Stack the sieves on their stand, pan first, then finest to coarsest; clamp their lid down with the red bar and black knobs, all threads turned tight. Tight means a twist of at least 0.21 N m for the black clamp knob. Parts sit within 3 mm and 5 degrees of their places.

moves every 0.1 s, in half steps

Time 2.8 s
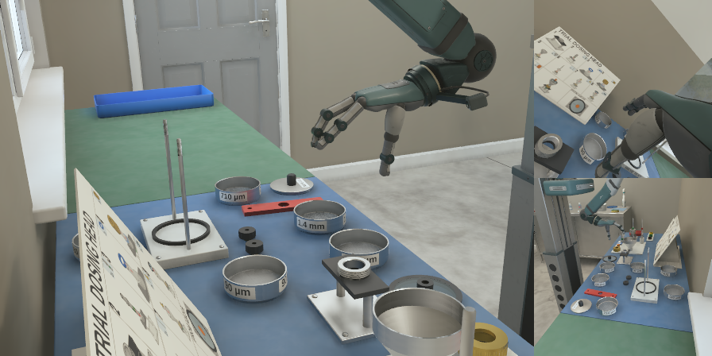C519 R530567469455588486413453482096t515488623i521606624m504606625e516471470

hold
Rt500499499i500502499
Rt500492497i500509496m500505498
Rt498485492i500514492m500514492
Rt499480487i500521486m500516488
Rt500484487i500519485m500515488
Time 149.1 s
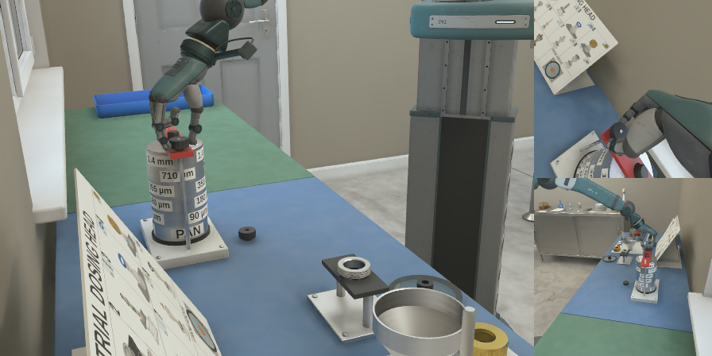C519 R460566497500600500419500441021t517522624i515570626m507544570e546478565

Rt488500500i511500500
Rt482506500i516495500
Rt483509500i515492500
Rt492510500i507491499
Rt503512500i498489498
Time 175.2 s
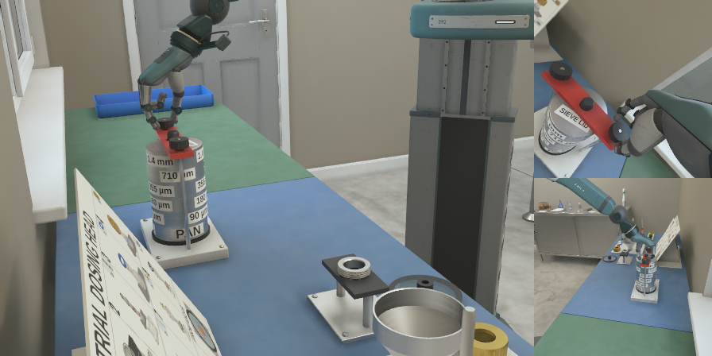C519 R448566533500600500409500458013t499527624i531565625m506544574e541466581

Rt498510500i502491499
Rt508513499i495488497
Rt512514498i492486496m500500501
Rt513509499i493490497
hold
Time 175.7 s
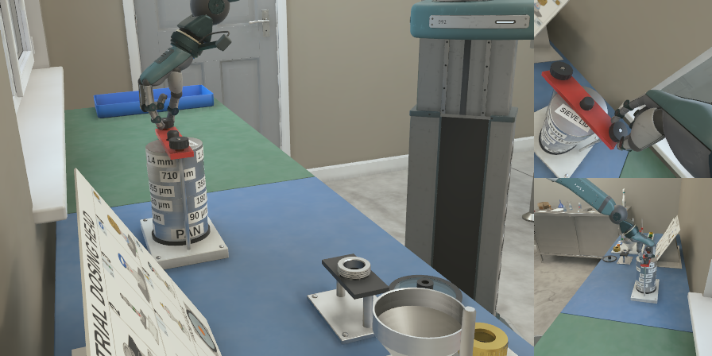C519 R448566534500600500409500458005t500532624i530559625m506544576e541466581

Rt513509499i493491496
Rt513510498i492491496m500501501
Rt514511497i491491496
Rt515512496i492490495
Rt515514496i493489496
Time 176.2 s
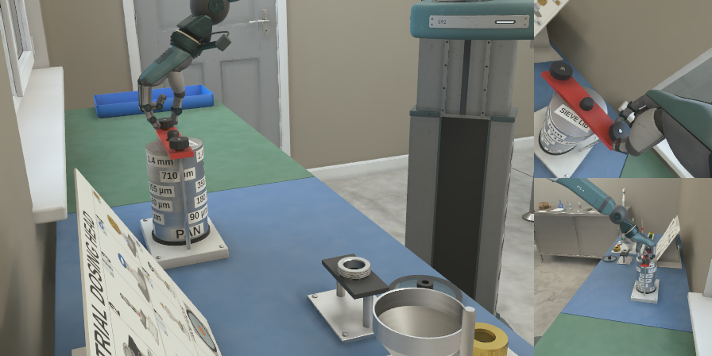C519 R448566533500600500409500458014t508526625i522565625m506545577e541466581

Rt513515496i495488496
Rt511516496
Rt505500500i497502500
Rt503497499i498505500
Rt501496499
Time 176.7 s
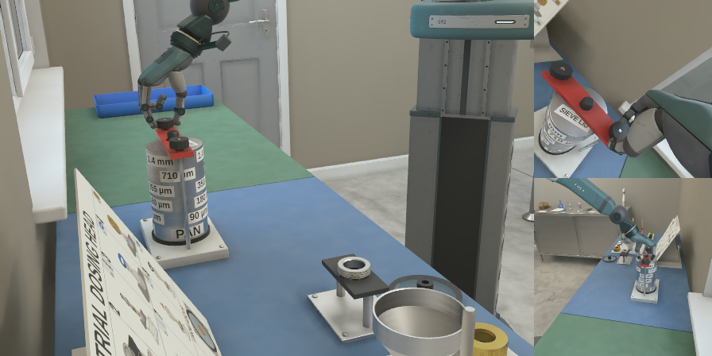C519 R448566533500600500409500458019t516523624i515569625m506545577e541466581

Rt495498499i504503499
Rt488501500i512499500
Rt483506500i517494500
Rt485509500i514492500
Rt493510500i506491499
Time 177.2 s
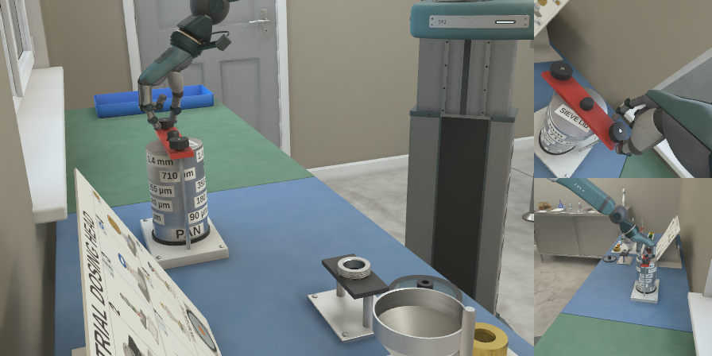C519 R448566533500600500409500458012t498528624i533564625m506545577e541466581

Rt503512500i497489498
Rt510514499i492486497
Rt513510499
hold
Rt513509499i493491496
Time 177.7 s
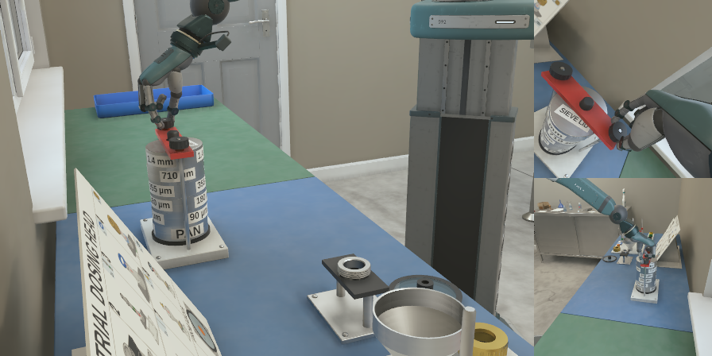C519 R448566534500600500409500458006t500531624i531559625m506545577e541466581

Rt513509498i492491495
R500500500t514510497i491491495
Rt515511497i492490496
Rt516512496i493489496
Rt515514496i494488496
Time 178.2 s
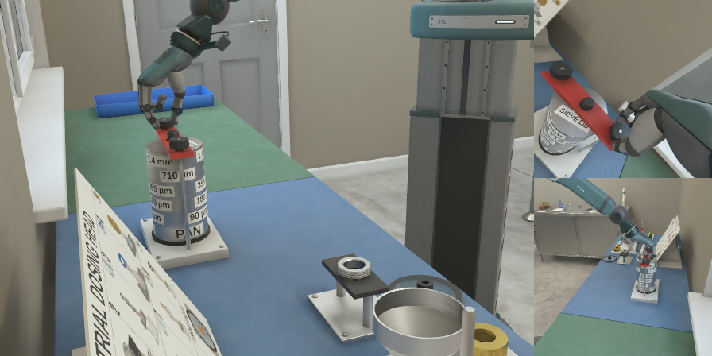C519 R448566533500600500409500458015t509525624i521565625m506545577e541467581

Ri495487496
Rt506501500i496501500
Rt504498500i498504500
Rt502497500i499505500
Rt499498499i502504499
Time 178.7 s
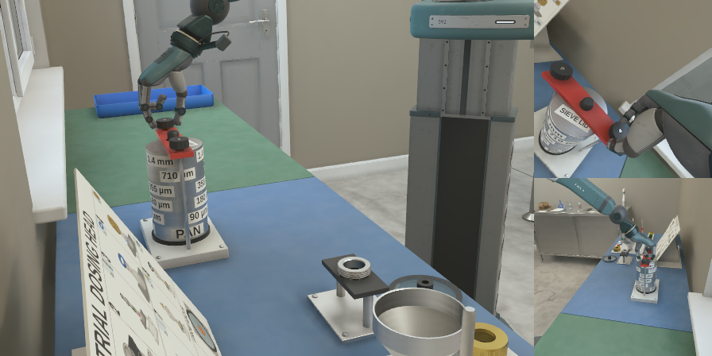C519 R448566533500600500409500458020t516522625i515570625m506545577e541466581

Rt491500499i509501499
Rt484504500i516496500
Rt483508500i516492500
Rt489510500i509491500
Rt500511500i501489499
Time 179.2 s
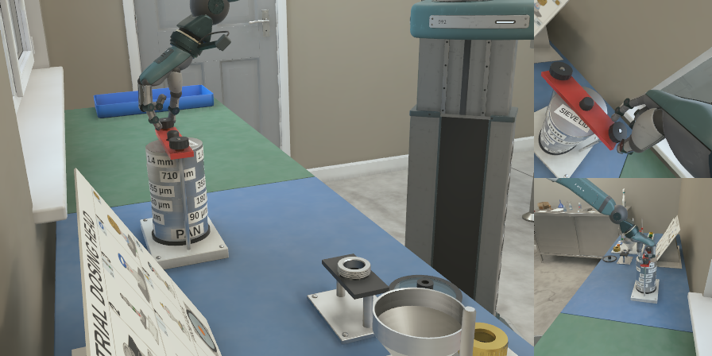C519 R448566533500600500409500458009t497530624i533562625m506545577e541466581

Rt509514499i494487497
Rt512514498i492486496
Rt513509499i493490497
Ri492491497
Rt513508499i492491496
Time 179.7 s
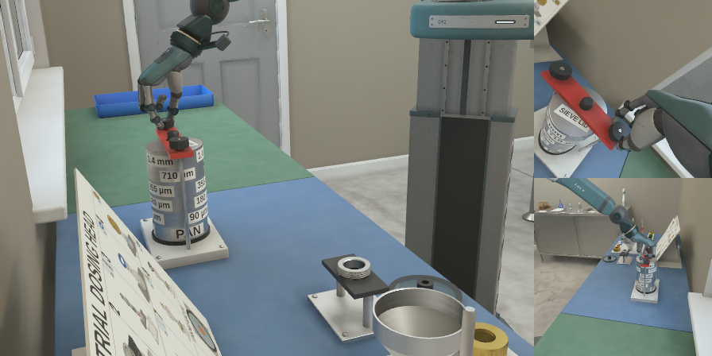C519 R448566534500600500409500458007t501531624i529560625m506545577e541466581

Rt514509498i492491496
Rt515511497i492491495
Rt515512496i492490495
Rt515513496i493489496
Rt514515496i495488496
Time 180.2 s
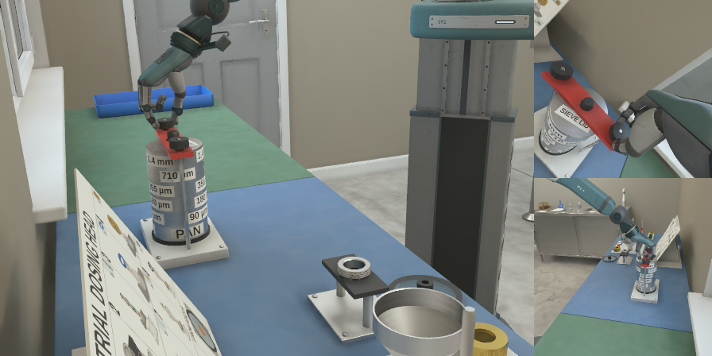C519 R448566533500600500409500458015t508526624i519565625m506545577e541467581

Rt513516496
Rt507499500i497502500
Rt506496500i498505500
Rt503496500
Rt495498500i506503500
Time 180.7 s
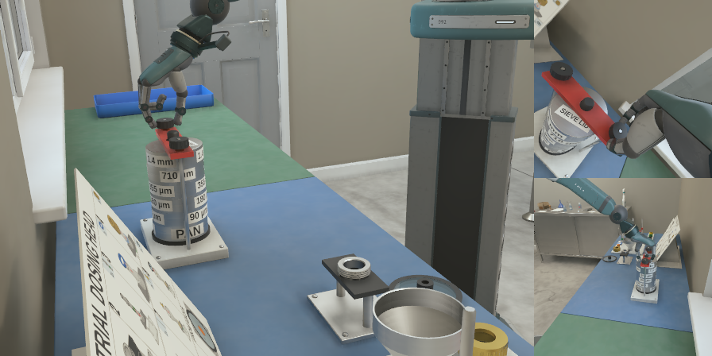C519 R448566533500600500409500458021t516522625i515570625m506545577e541466581

Rt486503500i513498500
Rt482508500i517493500
Rt486510500i512491500
Rt496510499i504491499
Rt506513499i496488498
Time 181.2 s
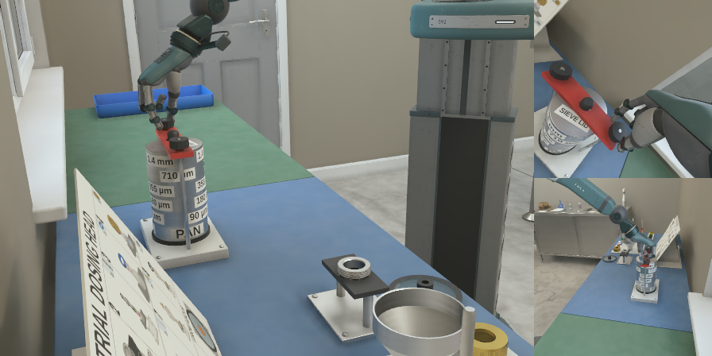C519 R448566534500600500409500458006t498531625i532560625m506545577e541466581

Rt511514498i492486496
Rt513509500i493490497
hold
Rt513508499i493491496
Rt514509498i493491496
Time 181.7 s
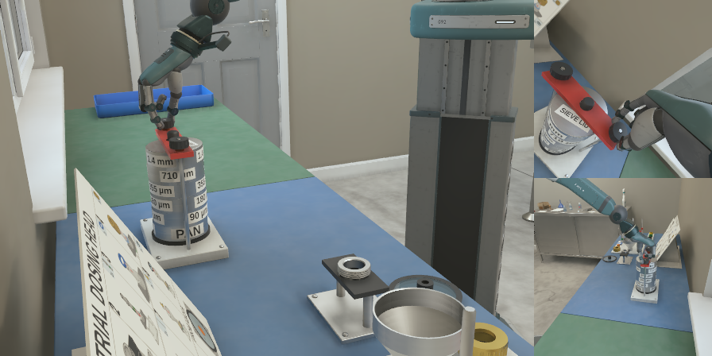C519 R448566533500600500409500458007t500531624i529560625m506545577e541466581

Rt516510497i492491495
Rt517511497i492491496
Rt517512497i492490496
Rt516514496i493489496
Rt514515496
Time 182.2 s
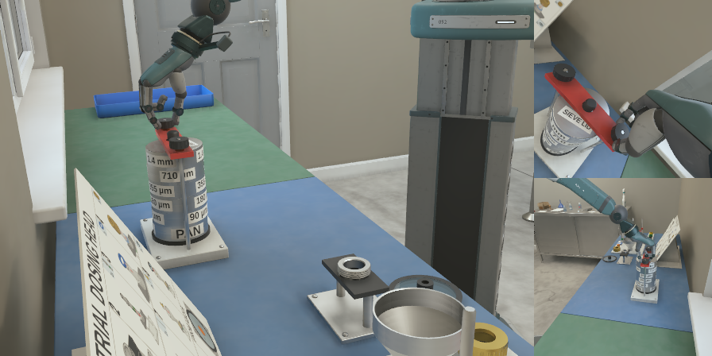C519 R449566532500600500410500457014t507526624i519564625m506545577e541467580

Rt510500500i495503500
Rt510497500i497506500
Rt507497500i498506500
Rt499498500i503504500
Rt490501500i511500500
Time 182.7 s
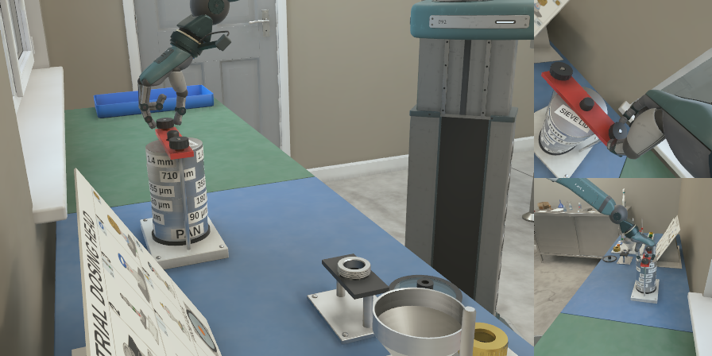C519 R448566533500600500409500458021t514522624i517571625m506545577e541466581

Rt483505500i516495500
Rt484509500i515492500
Rt491510500i507491500
Rt502512499i499489498
Rt510514499i493486497
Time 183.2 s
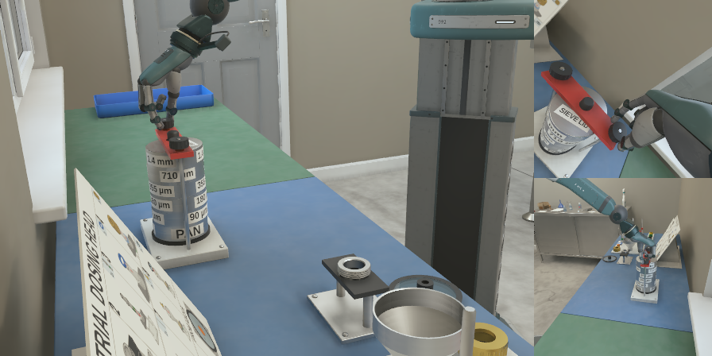C519 R448566534500600500409500458005t498533625i532559625m506545577e541466581

Rt511513498i492487496
Rt512508500i493490497
Rt513508499i493491496
Rt514508499i493491496
Rt515509497i492491495
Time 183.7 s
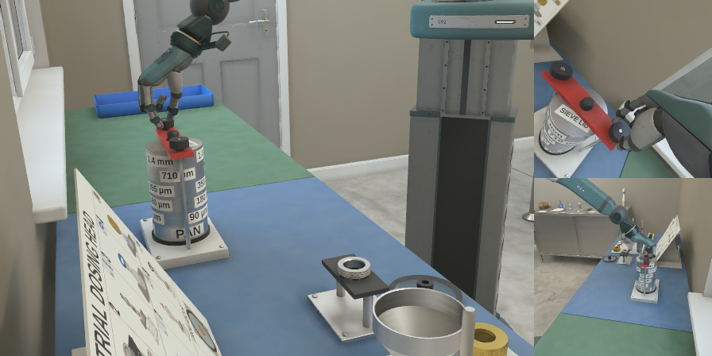C519 R448566533500600500409500458006t499532624i528560625m506545577e541467581

Rt517509497i492491495
Rt518510497i492491496
Rt519511497i493491496
Rt520512498i494490497
Rt521513498
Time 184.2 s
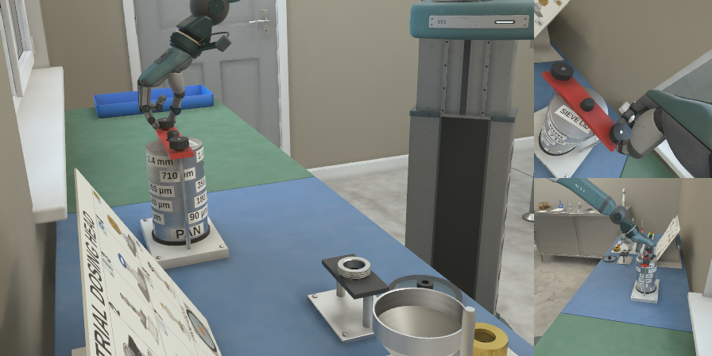C519 R448566533500600500410500457012t502528623i517564625m506545577e541467580

Rt516508499i499493498
Rt514499501i499501500
Rt514493501i498507500
hold
Rt505498500i500504500
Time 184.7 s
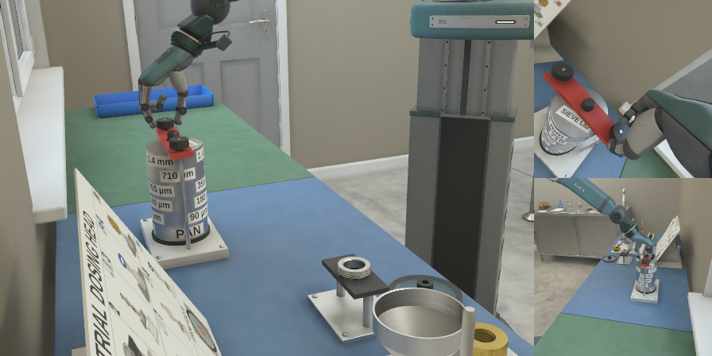C519 R448566533500600500409500458021t516521624i515570625m506545577e541466580

Rt500499500
Ri502501500
Rt500501500i499500500
Rt500501500i499500500m500499499
Ri499501500m500499498
hold
R500494500t499492500i500508500
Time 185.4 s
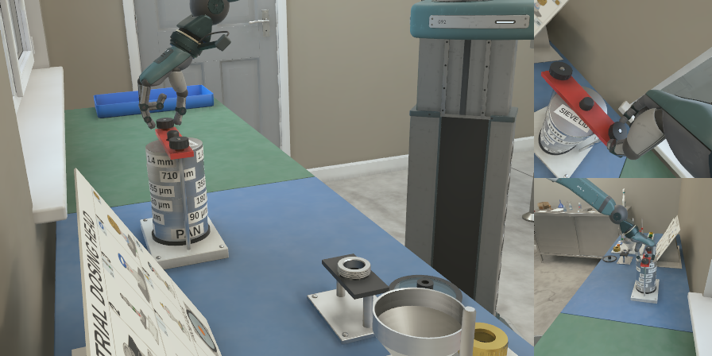C519 R448566534500600500409500458021t516522624i515572625m506544575e541466581

R500484500
R503474491500498500500
R510466472500496500500
R517470446500492500500
R524484424500488500500
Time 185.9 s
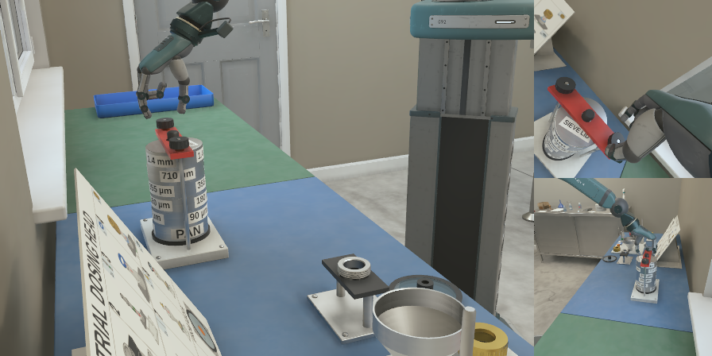C519 R450559527500600500411500455033t515514624i515579625m506544575e543463579

R530496411500486500500
R531498405500486500500
R530498408500486500500
R527500415500486500500
R522510432500490500500
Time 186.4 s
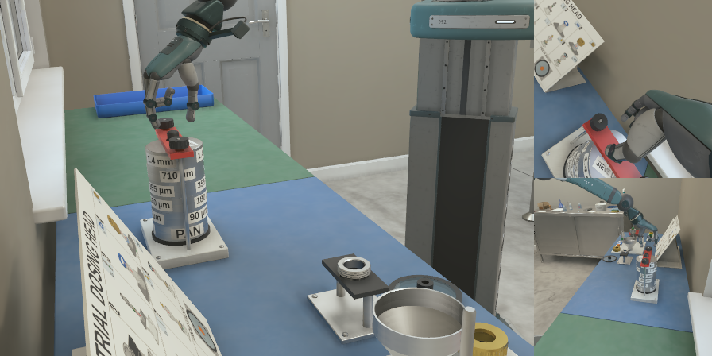C519 R458558504500600500418500443033t515514624i515579625m506544575e546470569

R515526457500494500500
R506534479
R503532493
R502522499
hold
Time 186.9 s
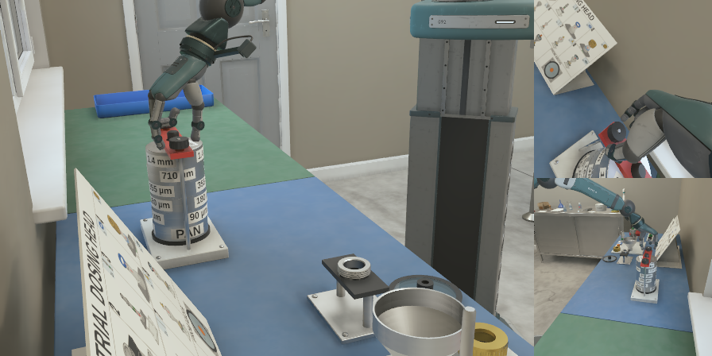C519 R460566498500600500419500441033t515514624i515579625m506544575e546477565

hold
Rt500507500i500494500
Rt500513500i500488500
Ri500488500
Rt500510500i500488500
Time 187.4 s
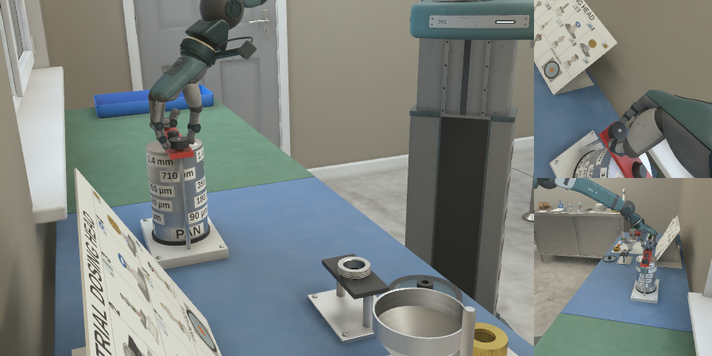C519 R460566498500600500419500441017t515524624i515568625m506544575e546477565

Rt500499500i500495500
Rt501500500i501498500m500500499
Rt501507498i501493497m500500497
Rt501514497i502487496
Rt501515496i502486496m500500497
Rt501515496i502486496m500500497
Ri502485496m500500497
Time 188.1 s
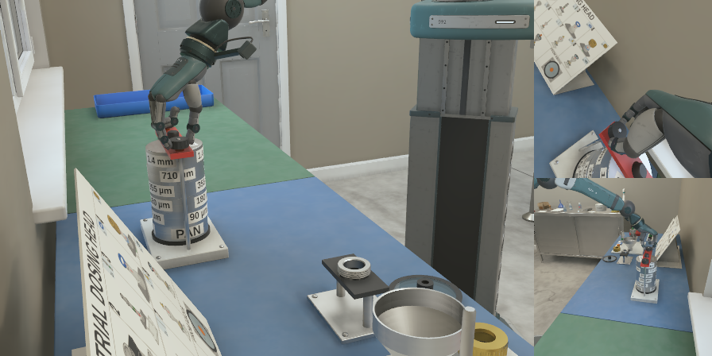C519 R460566498500600500419500441015t515526624i515566625m506544570e546478565

Rm500500497
Rm500500497
Rt501513497i502488497m500500501
Rt500500499i500500499m500500503
Rt499495500i500505500m500500504
Rt495496500i504504500m500500504
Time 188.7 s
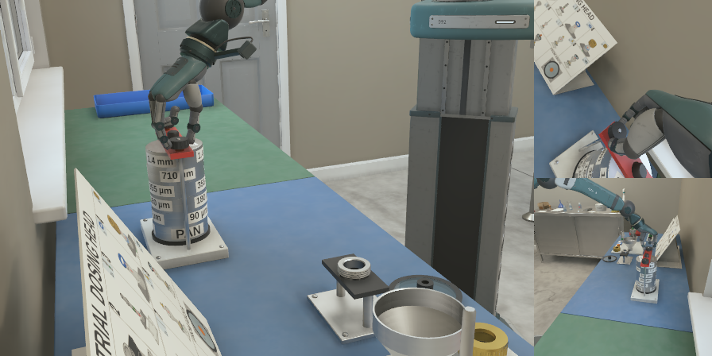C519 R460566498500600500419500441018t515524624i515568625m507544571e546477565

Rt489500500i511500500
Rt484505500i515495500m500501503
Rt486508500i514492500
Rt493509500i506491500
Rt503512500i498489498m500500501
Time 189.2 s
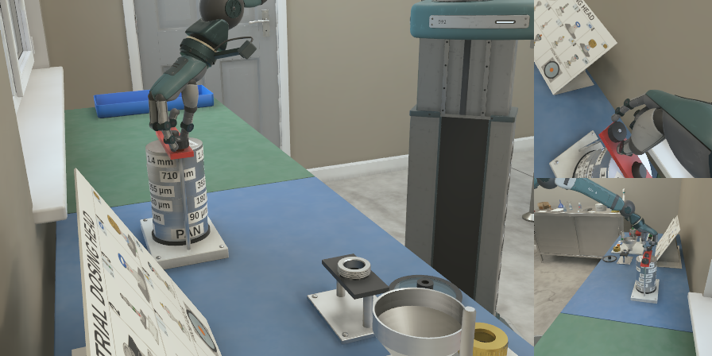C519 R460566498500600500419500441011t497528624i533563625m506545575e546477565

Rt510514499i492486496m500500501
Rt513509500
R500500500i493490497m500500501
Rt513507499i493490496
Rt513508498i492490496
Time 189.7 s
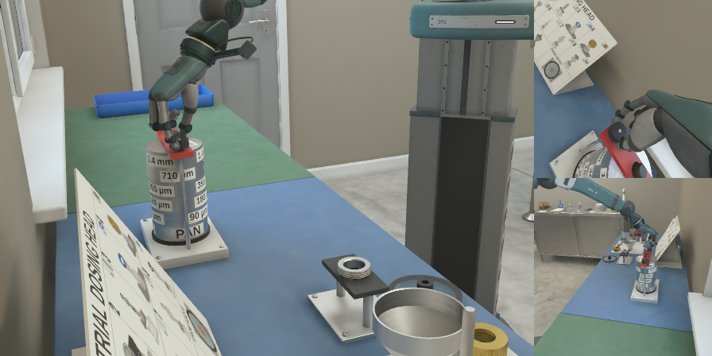C519 R460566498500600500419500441006t500531624i529560625m506545576e546478565

Rt515509497i492490495
Rt517510497i492490495m500500501
Ri492490495
Rt518512497i493489496
Rt517513497
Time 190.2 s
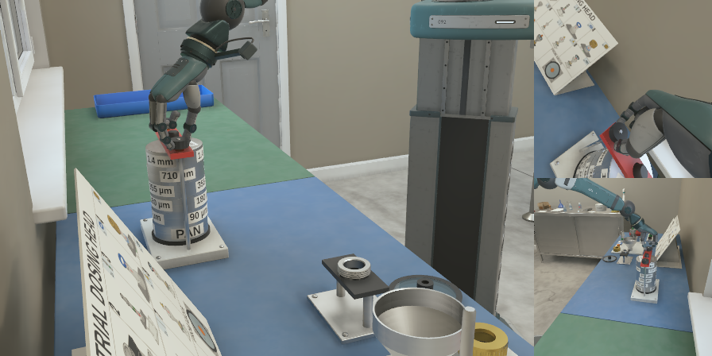C519 R460566497500600500419500441013t506527623i518565625m506545577e546478565

Rt512499500i496502500
Rt510497500i497504500
Rt508496500i498505500
Rt502497500i501503500
Rt492499500i507501500
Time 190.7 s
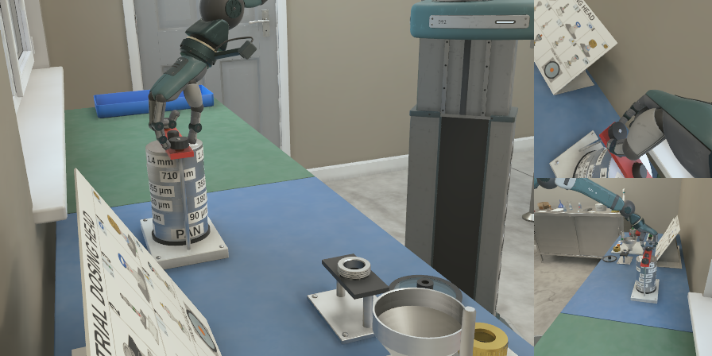C519 R460566498500600500419500441021t515521624i516570625m507545577e546478565

Rt485504500i514497500
Rt482508500i516493500
Rt489509500i511491500
Rt499511500i502490499
Rt508513499i494487497
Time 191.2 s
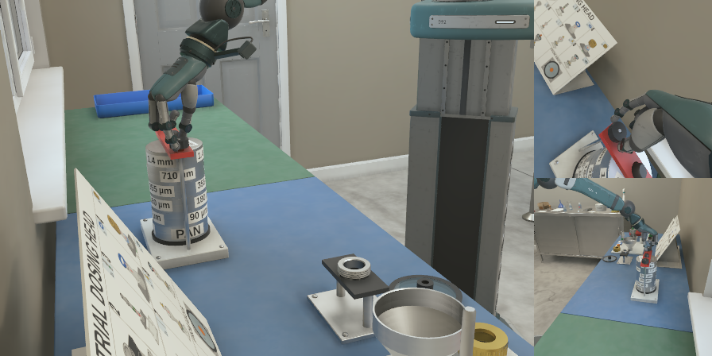C519 R460566498500600500419500441006t499532624i532560625m506545577e546478565

Rt511514499i492486496
Rt512508500i493490497
Rt512508499i493490496
Rt513508498i493490496
Rt514509497i492490495
Rt515509497i492490495
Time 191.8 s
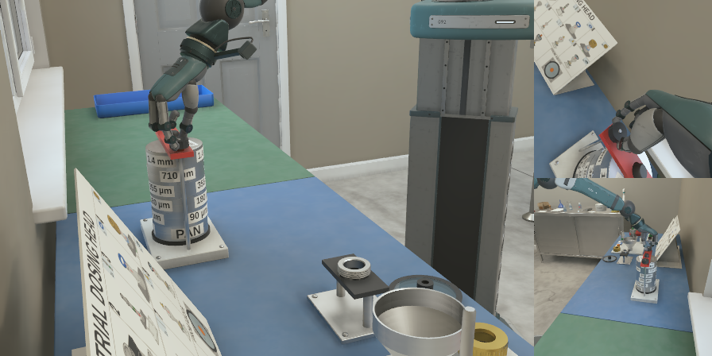C519 R460566498500600500419500441007t500531623i527560625m506545577e546478565

Rt517510497i492490495
Rt518511497i493490496
Rt518512497i494489496
Rt517514497
Rt512511498i499490497
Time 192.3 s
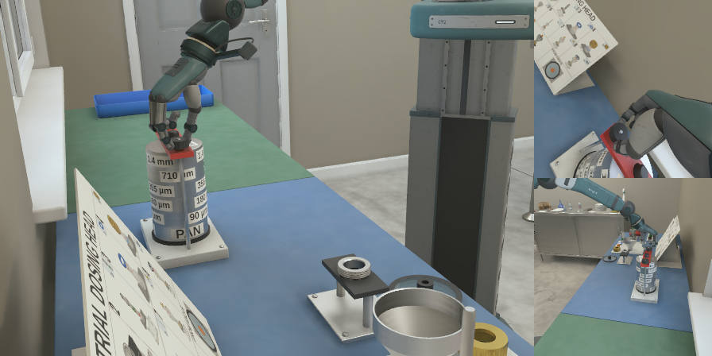C519 R460566497500600500419500441014t506526623i517564625m506545577e546478565

Rt511503499i498498499
Rt511496500i498506500
Rt510496500
hold
Rt500498500
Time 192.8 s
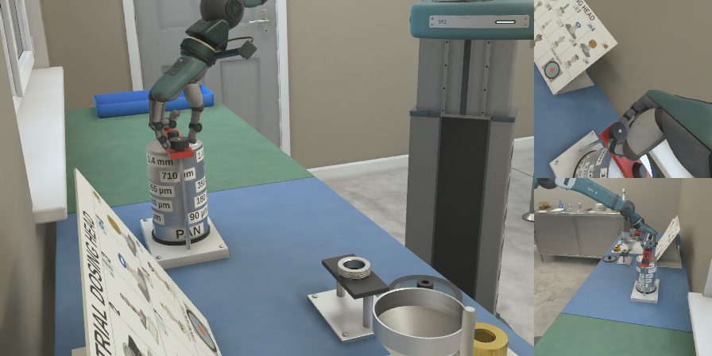C519 R460566498500600500419500441021t516522623i515570625m507545577e546478565

hold
Rt500501500
Rt500501500i500501500m500500499
Rt499501501m500499498
hold
Rt499503501i500496500m500499498
Rt500504500
Rt500504500
